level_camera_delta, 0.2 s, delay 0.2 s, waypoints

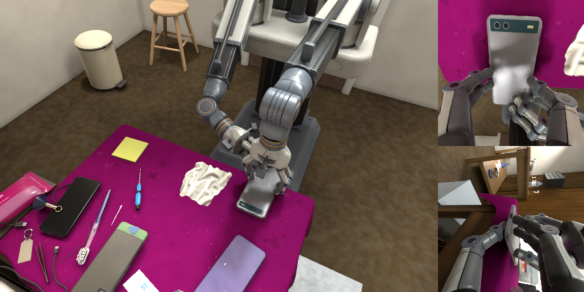R 137 623 480, 65 19 -74, 13 -98 -14, 4, tips 0 -11 145, 12 10 146, -12 10 146. L 127 605 422, 1 100 -1, -89 1 46, 56, tips 0 36 145, 12 -37 147, -12 -37 147. Camera 629, 1 75 67, 100 -2 0

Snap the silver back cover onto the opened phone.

R500500500501499500496t500508496i500494498m500495498 L500510500501500500485t500484497i500513498m500513498
